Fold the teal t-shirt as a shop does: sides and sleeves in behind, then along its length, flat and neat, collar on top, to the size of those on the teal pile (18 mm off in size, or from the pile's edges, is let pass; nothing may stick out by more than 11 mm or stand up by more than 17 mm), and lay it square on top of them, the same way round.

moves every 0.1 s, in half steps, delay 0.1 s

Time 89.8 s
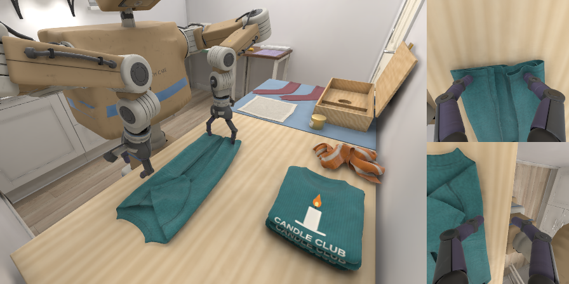C534 R442597361467591524425459553050t500466646i500533647e429509311 L508611421500600500582500443094t500556646i500445647e540514454

hold
L498502502
L500500502t500502500i500497500
L502500500t500503500
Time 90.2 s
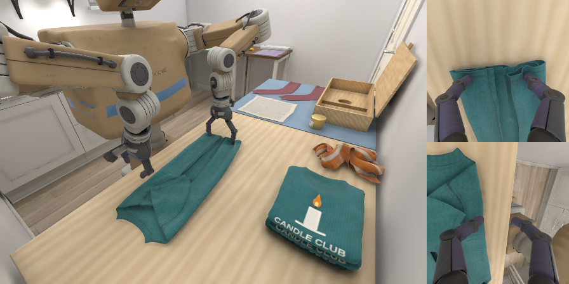C534 R442597361467591524425459553050t500466646i500533647e429509311 L508611421500600500582500443094t500556646i500445647e540515454

L504500498t500505500i500495500
Lt500505500i500495500
L502500500t500506500i500494500
L502500500t500505499i500495500
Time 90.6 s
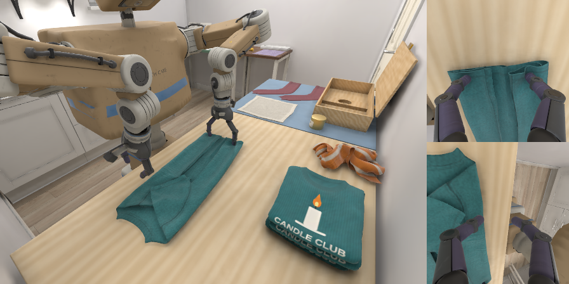C534 R442597361467591524425459553050t500466646i500533647e429509311 L509611421500600500582500443104t500561646i500440647e540515454

L504500498t500506499i500494500
Li500495500
L502500500t500506499i500494499
L502500500
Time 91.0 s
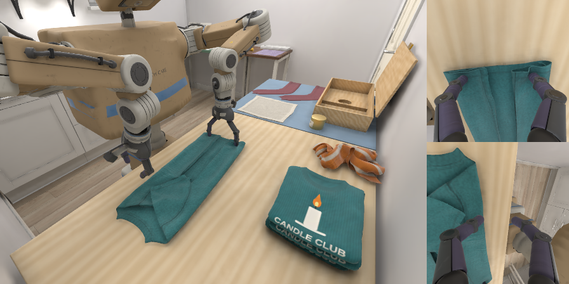C534 R442597361467591524425459553050t500466646i500533647e429509311 L510612420500600500582500443116t500567645i500434647e540515455

L504500500t500506499i500494499
L504500500t500504500
L502500500t500502501
L500500500t500499501i500499500
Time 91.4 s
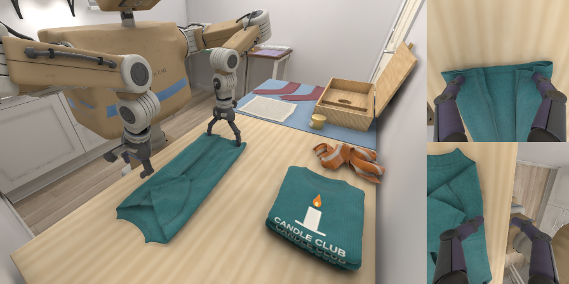C534 R442597361467591524425459553050t500466646i500533647e429509311 L511612419500600500582500443126t500573645i500429646e540515455

Lt500497501i500501501
Lt500491502i500510503
Lt500485503i500520504
Lt500478504i500532505
L500502504t500478503i500534503
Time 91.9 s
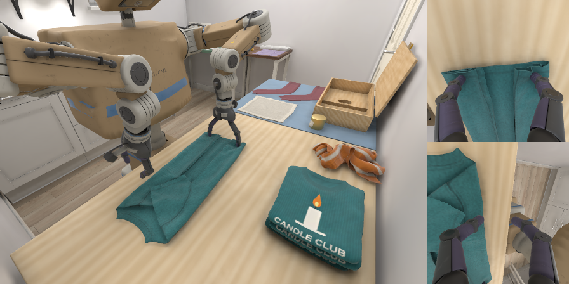C534 R442597361467591524425459553050t500466646i500533647e429509311 L511611419500600500582500443111t500564647i500437648e540515455

L504502508t500486501i500523501
L509504513t500496500i500509500
L511504515t500500498i500500498
R500498504 L513502519t500500498
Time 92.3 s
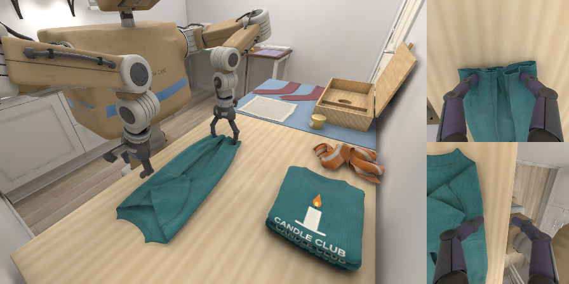C534 R442597361467591524425459553050t500466646i500533647e429509311 L511611420499600500582501443076t500549649i500456650e541514457

L515500521t500497498i500499498
L517498523t500496499i500501499
L517500525t500496499
L517500525i500501499
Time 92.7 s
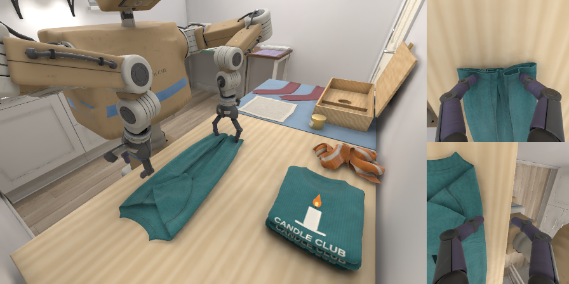C534 R442597361467591524425459553050t500466646i500533647e429509311 L515611424500600500582500443074t500546646i500456647e543515462

L517500523
L519498523t500498500i500501500
L517498523i500501500
L517500523
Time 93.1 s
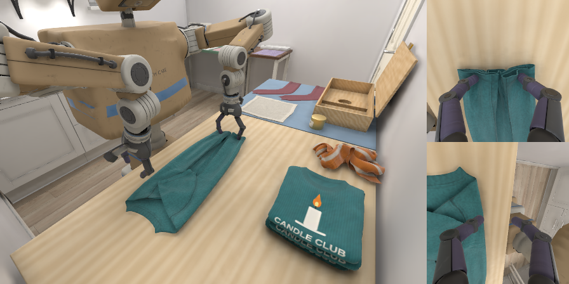C534 R442597361467591524425459553050t500466646i500533647e429509311 L519611429500600500582500443071t500544646i500456647e545515468

L515500521t500499500
L515500521i500501500
L511500519t500499500
L509500515
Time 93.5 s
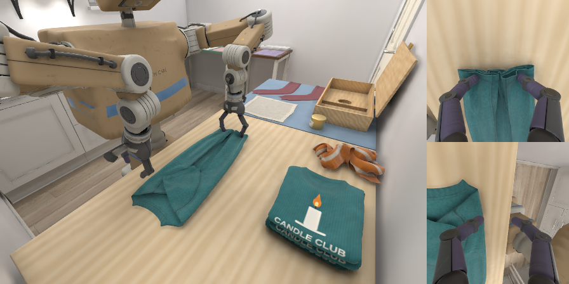C534 R442597361467591524425459553050t500466646i500533647e429509311 L522611433500600500582500443069t500543646i500457646e547515473

L507500512
L506500508t500499500i500501500
L502500506
hold
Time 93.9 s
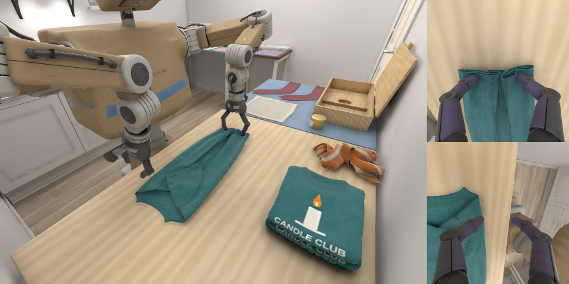C534 R442597361467591524425459553050t500466646i500533647e429509311 L524611435500600500582500443068t500542646i500457646e547515475

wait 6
Lt500501500i500499500
Lt500503500i500498500
Lt500504500i500497500
hold
Lt500503500
L498500500t500504500i500495500
L500500500t500504500i500494501
